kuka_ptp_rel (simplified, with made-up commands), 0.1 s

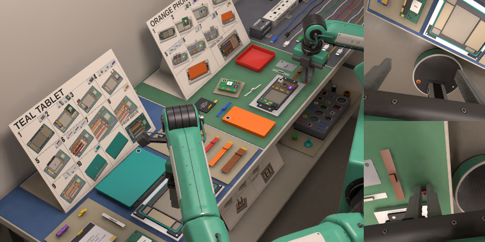R joints -43 69 52 125 -99 104 -57, 345 -539 15, 1 0 -100, -96 26 -1, 9. L joints 111 51 -86 109 -70 104 -119, 511 246 227, 0 0 -100, 0 -100 0, 110. Torso joints 501. Base. Camera 137 1173 1318, 28 -70 -66, -94 -34 -4

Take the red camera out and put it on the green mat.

R: GRIP(20.7)
